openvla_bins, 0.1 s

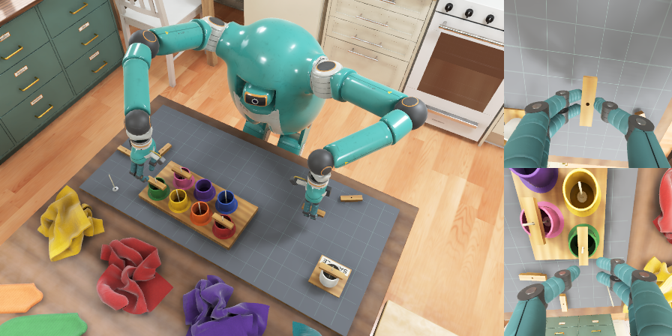R -336 11 1334, -9 58 81, -50 67 -54, 22, tips 0 -20 145, 12 19 146, -12 19 146. L 195 129 1311, 4 62 78, 43 -72 55, 14, tips 0 15 145, 12 -15 147, -12 -16 146. Base. Camera 1207, 1 -61 -79

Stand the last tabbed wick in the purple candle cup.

111 126 130 123 130 126 32 128 129 128 128 126 128 128 127 128 110 122 127 128 129 128 0 128 128 128 128 128 128 128 128 128 128 128 128
